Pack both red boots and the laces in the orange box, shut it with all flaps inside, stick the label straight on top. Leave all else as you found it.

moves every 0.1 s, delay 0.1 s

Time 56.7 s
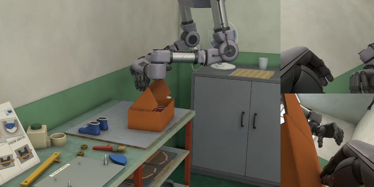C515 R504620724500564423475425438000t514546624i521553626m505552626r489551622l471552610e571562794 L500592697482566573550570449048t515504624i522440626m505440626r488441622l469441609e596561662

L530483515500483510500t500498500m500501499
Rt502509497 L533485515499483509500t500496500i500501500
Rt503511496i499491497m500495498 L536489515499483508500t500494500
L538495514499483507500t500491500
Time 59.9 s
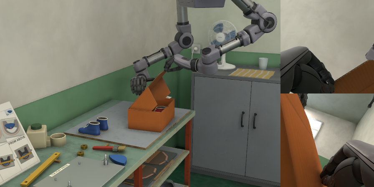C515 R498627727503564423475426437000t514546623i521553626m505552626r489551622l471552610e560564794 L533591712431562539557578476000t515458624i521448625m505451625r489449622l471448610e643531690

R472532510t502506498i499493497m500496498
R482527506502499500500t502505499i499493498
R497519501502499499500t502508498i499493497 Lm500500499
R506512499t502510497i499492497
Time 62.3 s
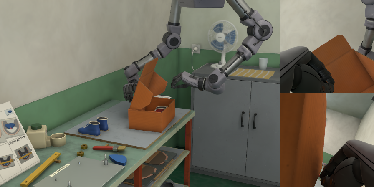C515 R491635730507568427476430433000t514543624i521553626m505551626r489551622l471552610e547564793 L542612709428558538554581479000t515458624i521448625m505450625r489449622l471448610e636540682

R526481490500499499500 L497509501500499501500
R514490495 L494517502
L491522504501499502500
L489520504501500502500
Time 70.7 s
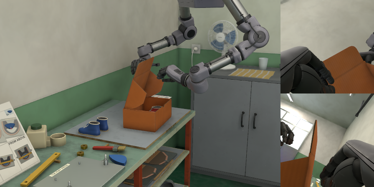C515 R497605750492561421473422443000t514542623i521552626m505550625r489551622l471552610e571553824 L528598701436552557542585469002t515462624i521445626m505444625r488444621l470443609e627546664

R490486461504494494500t500503499 L522477520498485495500
R493488462504495495500 L520480515498486495500
R501495466 L512488507499492497500
R508502472501499499500
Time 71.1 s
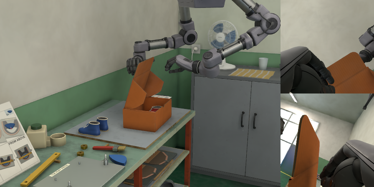C515 R494600735502565424473427437000t514542623i521552626m505550625r489551622l471552610e569560808 L535590708430558542553581476002t515462624i521445626m505444625r488444621l470443609e643532678

R507503483 L500500500500500500500
hold
hold
R501501500
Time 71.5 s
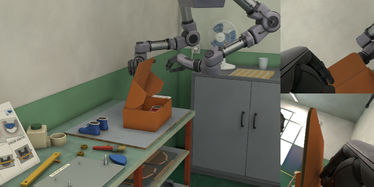C515 R496601728504565424472428437000t514542623i521552626m505550625r489551622l471552610e572561799 L536589708430559540555580477002t515462624i521445626m505444625r488444621l470443609e645530680

R500501502t500502499i500498499m500499499r500501500 L498501499500501501500t500502500i500498500m500498500r500498500l500498500
R495501513500501498500t499491502i501509502m500509502r499510502l498510502 L490506493501505503500t500504500i500496500m500496500r500496500l499496500
R491501525499502497500t499469503i503531503m500528503r497529503l495524502 L479513485503510505500
R492502531498503495500t499459502i504539501m500538501r496540500l493535499 L470517477504514507500
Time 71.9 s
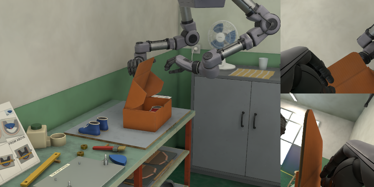C515 R495601731504565424471428437003t514538624i521557627m505555626r488557623l470558611e571561801 L534591706430556544551582475007t515464624i521442626m505442625r488442621l469441609e643533677

R499504533498505493500t501464499m500535498r497530498l494527497 L466519472503516508500r500499500
R506505533498506491500i501515497 L464519468503516508500
R511505532498507490500i501507497r499508498l498508497 L463518467503516507500
R513506530497508489500l499506498 L463517467503515506500
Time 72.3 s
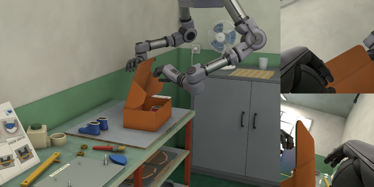C515 R496603745505562422458430442080t514498625i525592627m505595626r485592622l463590609e570557817 L520599695437546563535589470010t515465624i522441626m505440625r488440621l469439609e623548661

R514506526497508488500i500503499 L465516469502513505500
R515506518497509487500t501500500r500501500 L468517474501511504500
R516506509497509486500t501501500 L470517480501510503500
R517506500497509486500 L475519490501509501500
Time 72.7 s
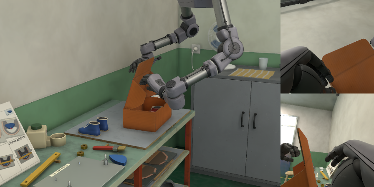C515 R501604754506559419442436450085t514496624i525596625m505596626r485596621l462595607e574550828 L507604684446540574523592468010t515465624i522441626m505440625r488440621l469439609e596558652

R517506495497510486500t500501500 L477521499501509500500
R517505493497510486500 L482522506501508499500
R515505492497509487500 L488520510500506499500
R509504489498506492500 L497513513500504499500
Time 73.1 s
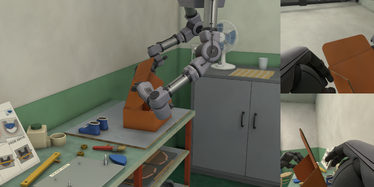C515 R509607752506553415421450463083t515498624i525596625m505596626r485596622l462595607e583548826 L497614683456537582517593467010t515465624i522441626m505440625r488440621l469439609e572561653

R502502486499502497500 L505505514
R499501486 L508501514
R499501489 L506500512
R499501491 L504500511i500499500
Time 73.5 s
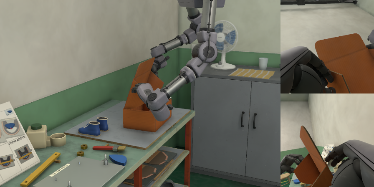C515 R510608748506551414418454467084t515497624i525596625m505596626r485596622l462595607e587549820 L498616688458537583517593467009t515465624i521441625m505440625r488440621l469439609e569561656

R501501491 L503501508
R506504492500498502500 L505504503498500496500i500498500
R510508492499496503500 L507507499497501491500i500498500
R512512493498495504500t501502501 L510511496495502487500
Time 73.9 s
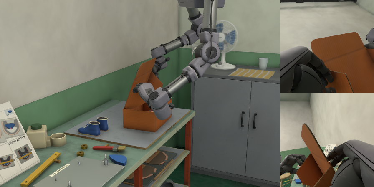C515 R511609744506552415419452465084t514497624i525596625m505596626r485596622l462595607e588550815 L500617691460540582520592465009t515465624i521441625m505440625r488440621l469439609e573562658

R513513493498494505500 L509513495495502486500
R512514494498493505500 L509515495495502486500i500498501
R511515495498493504500 L507514494495503486500
R510515495498493504500i500499500 L501507485496502491500
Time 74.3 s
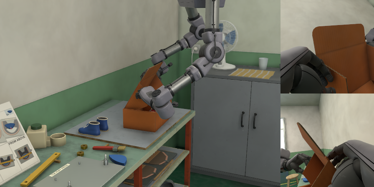C515 R517615741511550414426446460084t515498625i525597625m505596626r485596622l462595607e586553812 L505623689472553580537583458010t515466624i522440625m505440625r488440621l469439609e577562657

R509515496498494504500t500502501i500497501m500499500r500497500l500499501 L498498476
R508515496498495504500t500506501i499494501m500498500r501494500l501496502 L508490473499497501500
R507513497498495503500l501495502 L522486477499493503500i500501500
R505508498 L537485491499490504500
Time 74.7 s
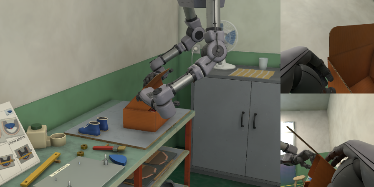C515 R520621739515547413433440456081t515499625i525596625m505595626r485592622l462592608e581556809 L507622680473556578541580456011t515466624i522439626m505440625r488440621l469439609e579561652

Ri500495501 L543483503499489504500
Rt500502500m500498500 L545481513499488503500
L544478518498487502500
L538474524498487502500
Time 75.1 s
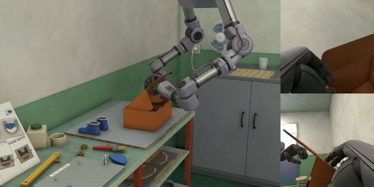C515 R521622739516547413434440455078t515501626i525595626m505595625r485590622l463590609e579557807 L522615680460557572544581461010t515466624i522440626m505440625r488440621l469439609e606554649

L533470530497487502500
L526470535497487501500
Rt500501500i500497500m500499500 L520471538497486501500
R500500500i500498500 L511472538497485502500
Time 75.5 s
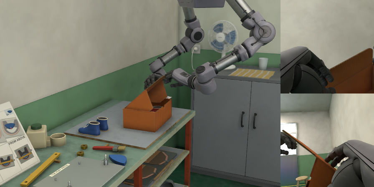C515 R521622739516547413434440455078t515501625i525594626m505594625r485590622l463590609e579557808 L536602694445560558550580466010t515466624i522440626m505440625r488440621l469439609e630541654

Rt500500499 L502475535498485502500
Ri500499500m500501500r500499500 L497479528499487502500
Rt500499500 L495484520499489502500
Ri500499500 L497491510499494502500
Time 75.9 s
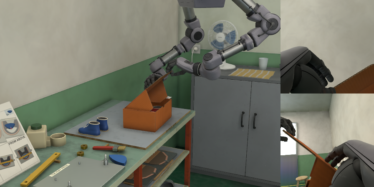C515 R521622739516547413434440455080t515500624i525595626m505595625r485590622l463590609e579557807 L537592707433560544554580475010t515466624i522440626m505440625r488440621l469439609e643533674

Rt500499500
hold
hold
Ri501500500 L497504505497499499500
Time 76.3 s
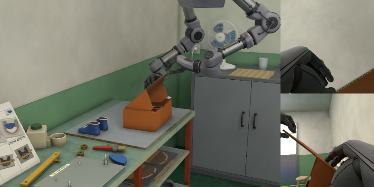C515 R521622739516547413434440455082t515498624i525595625m505595625r485590622l463590609e579557808 L536591708430559541554580476010t515466624i522440626m505440625r488440621l469439609e644531680

L494508509493498498500
L492509509494498498500
L491508505497499498500
L492507502
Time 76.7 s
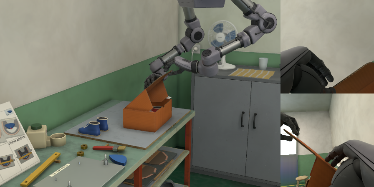C515 R521622739516547413434440455083t515497624i525596625m505595625r485590622l463590609e579557808 L534594711431563535557577472010t515466624i522440626m505440625r488440621l469439609e643532689

L494506502
Rt499500500 L497503501
hold
L500500500
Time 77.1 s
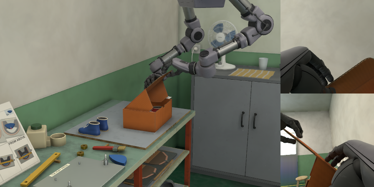C515 R521622739516547413434440455083t515497624i525596625m505595625r485590622l463590609e579557808 L532596712431564535557577472010t515466624i522440626m505440625r488440621l469439609e640534692

hold
R500499501t500503501 Lt500499500i500503500m500502500r500501500l501502500
R498493511t500509502i500496501m500498500 L501501499t500496500i499506500m500505500r500505500l501506500
R495487524t500508501 L502503499i499506499m500505500
R484488533501497504500i500496501 L503505499500500499500t500496500i500501499m500506500r500505500l501506500
R472494535501495508500t500503500m500499500l500499500 L505507498499500498500t500496500m500506499r500505500
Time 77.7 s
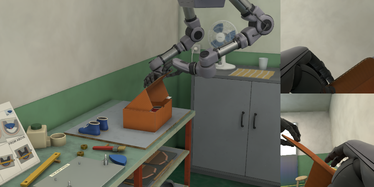C515 R520619744516547413434440455076t515503626i525593626m505594625r485590622l463590609e580555812 L532596712431564535557577471003t515463624i521444626m505444626r488444622l470444610e640534692

R459502527501494512500t500503500i500497500m500498500r500499500 L506509497498500497500t500496500m500501499
R454508518502494513500t500497499i500501499m500497500r500497500l500498500 L508511497498500497500t500498499i500502500m500502499r500505500l501503500
R452515503503496514500t500500499i500499499m500494500r501493500l501495500 L508512497499500497500t501491496i500506498m500503498r500502499
R456521489503498513500t500503499i500496499m500492500r501491500l502492500 L507510497t502485494i499509497m500506498r500503499
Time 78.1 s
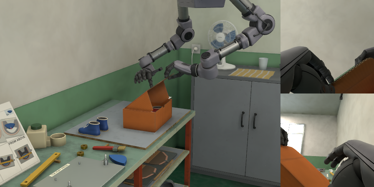C515 R505619756516552416448432449070t515506625i524590626m505592625r485588622l463588609e563557819 L535600711434567533560574470001t515461625i521443625m505446626r489447622l471448610e641534690

R460526478504498512500t500508500i499491500m500490500r501490500l502491500 L504507498t502483493r500504498
R470524478504498509500t500510500i499490500m500489500r501489500l502490500 L501502499500500499500t502484494m500505498r500503499
R485514487503499505500t500511500i499489500m500489500r501489500l502490500
Rt500510500i499489500m500489500r501489500l502490500
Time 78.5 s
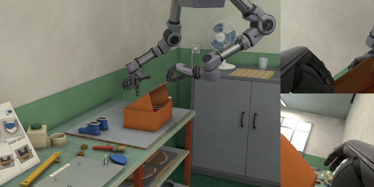C515 R488629749509557418462426444055t515511625i524582626m505581626r487577622l466577609e543562807 L537603710435568533561573470000t515460624i521446624m505447626r489448622l471450610e641534688

Rt500510500i499489500m500489500r501489500l502490500
R500500500t500510500i499489500m500489500r501489500l502490500 L500501500
Rt500511500i499489500m500489500r500495500
R500500500t500511500i499489500m500494500r500495500l501496500 L500500500
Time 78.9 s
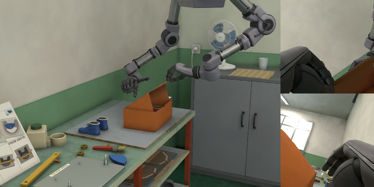C515 R487630748508559419463427443029t515524625i522569626m505567626r488562622l468564609e542562806 L537603710435569533561573470000t515460624i521447624m505447625r489448622l471450610e641534688

Rt500505500i499494500m500494500l501497500
Rt500505500i500495500
Rt500504499i500497499m500498499r500497500l501496500
R497506493501499501500t500501500i500498500m500499500r500497500l501496500
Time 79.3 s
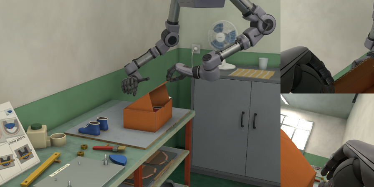C515 R487630748508559419463427443011t515533625i521559626m505559626r488558622l469560609e542562806 L537603710435569533561573470000t515460624i521446624m505447625r489448622l471450610e641534688

R492514483503498503500t500503500i500496500m500496500r500496500l501498500
R488518476505498505500t500505500i500496500m500495500r500495500l501496500 Lr500504498
R488519477506498505500i499494500m500494500l501496500
R491518478505498504500t500506500
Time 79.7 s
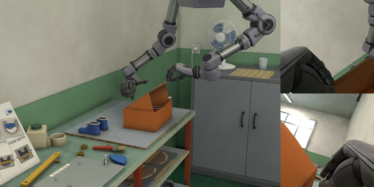C515 R485634744508561421466427441004t515536625i521555626m505555626r489554622l470556609e536562800 L537603710435569533561573470000t515460624i521446624m505447625r489448622l471450610e641534688

R495515479504499503500t500505499i500497499m500498500
R503511483504499502500t501512496i499493497m500496498
R510505489t501512496
R510501495t501506498i500496498m500498499 L501503501502500504500
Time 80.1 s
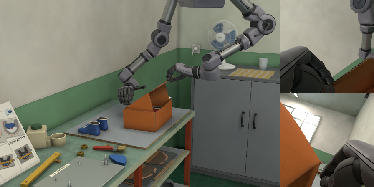C515 R482642734506567426471430435000t515542624i521552626m505551626r489551622l471552609e527561792 L537603710435569533561573470000t515460624i521447624m505447625r489448622l471450610e641534688

R505500499t501504499i500497499 L501506501505501509500
R500500500 L499509499506501512500
Ri500496499 L499512499506501512500
Rt501504499 L499514499505501508500
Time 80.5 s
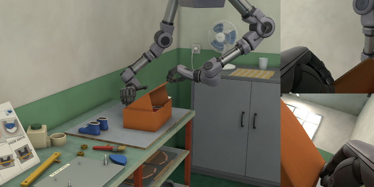C515 R485642733506567426472430434000t515542624i521552626m505551625r489551622l471552609e531562792 L537604710429559537553580473000t515460624i521447624m505447625r489448622l471450610e638538684

L497517500503501504500
Rt501504499 L495518501502502500500
Rt501503498i500498499 L495518501503503496500
L493519502502503495500
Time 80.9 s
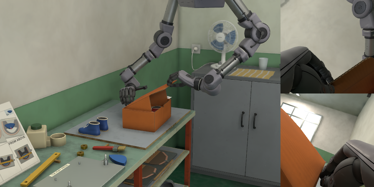C515 R484642733505567426472430434000t515542625i521551626m505550625r489551622l471552609e530562792 L537610710425552541546585476000t515460624i521447624m505447625r489448621l471450610e632543681

Rt501504498 L490521504501502498500
L490516504
L493508503t503484494i500504499m500503499r500503499
L495503502
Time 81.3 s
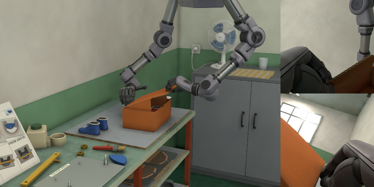C515 R484642733505567426472430434000t515541624i521551625m505550625r489551622l471552609e530562792 L536617710428554544548584476000t515461624i521448624m505447625r489448621l471450610e627547681

hold
hold
L497499502501498503500
L499494502501496509500
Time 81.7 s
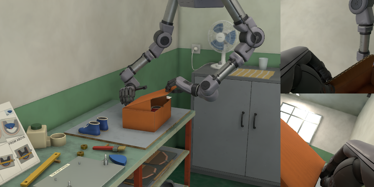C515 R484642733505567426472430434000t515541624i521551625m505550625r489551622l471552609e530562792 L535617710428554544548584476000t516461624i521447625m505447625r489448621l471450610e627548681

L498489502504496513500
L494485503507498515500
L490482504508499516500
L489482504509499516500
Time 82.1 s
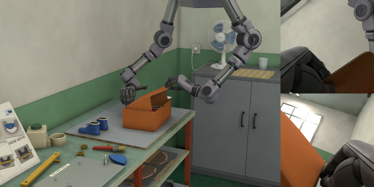C515 R485642733506567426472430434000t515541624i521552626m505550625r489551622l471552609e531562792 L534612711418536544532593483000t516460624i521447625m505447625r489448622l471448610e624550681

L488483505509500516500t502485494r500505498l501504498
Ri500497499 L486484505509500516500
L486487505508499514500l502507498
L487489505508499513500
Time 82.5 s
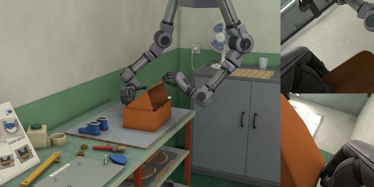C515 R485642733506567426472430434000t515542624i521552626m505550625r489551622l471552609e531562792 L530605713413515546513599492000t516460624i521446625m505447626r489447622l470445611e616555683

L488492505507499510500
L489496504506500508500
L493500503504500505500t501485495m500502499l503510497
Rt501505500i500496499 L495503502
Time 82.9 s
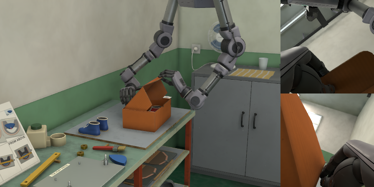C515 R485642733506567426472430434000t515542624i521552626m505550625r489551622l471552609e531562792 L525601714412498547498600500000t515461624i521446625m505447625r489447622l470444611e607559684

Rt501505499 L497507501502499500500l503509497
L499509500502499499500l503509497
Rt500503499i500498499 L500511500501500497500m500503499r500506497l503508497
L500512500500500496500l503507498
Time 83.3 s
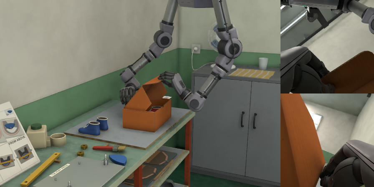C515 R484642733506567426472430434000t515542624i521551626m505550625r489551622l471552609e531562792 L526604714411498546498600500000t515460624i521446625m505446626r489447622l470446610e603560684

Rt501504499 L501514500499500495500m500504498l503506498
Rt501504498i500497499 L501514500499500495500l503504499
L501514500499500495500l503504499
L501514500499500495500r500505497l502502499
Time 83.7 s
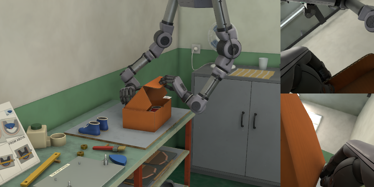C515 R484642733506567426472430434000t515542624i521552625m505550625r489551622l471552609e531562792 L527609714412504547503600498000t515460624i521447625m505446626r489447622l471449609e602560682

L500510500499500496500l502501499
Lt502485494l502500500
Lr500504498l502500500
Ll502500500
Ri500498499 Lt501493497i500501500m500501500r500501500
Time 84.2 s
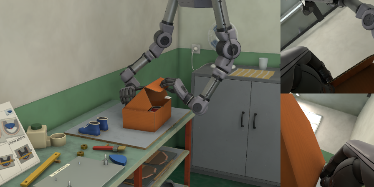C515 R484642733505567426472430434000t515541624i521551625m505550625r489551622l471552609e531562792 L528612713412508546507600496000t515460624i521446625m505445626r489446621l471450609e601561682

Lt499507500i500501500m500501500
Lt497514502r500501500
Lt496518503m500501500
Lt497519502i500500499
Lt497518501i500499500
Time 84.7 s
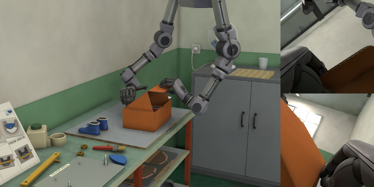C515 R485642733506567426472430434000t515542624i521552625m505550625r489551622l471552609e531562792 L527613714412508546507600496011t513473626i521447625m505446626r489447621l471450609e601561682

Lt497518499i500499500
Lt497516499
Lt498513498
Lt499509499
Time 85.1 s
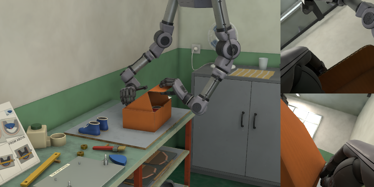C515 R485642733506567426472430434000t515542624i521552625m505550625r489551622l471552609e531562792 L527613714412508546508600496034t509495626i521446625m505446626r489447621l471450609e601561682

Lt499509498
Lt499508498
hold
hold
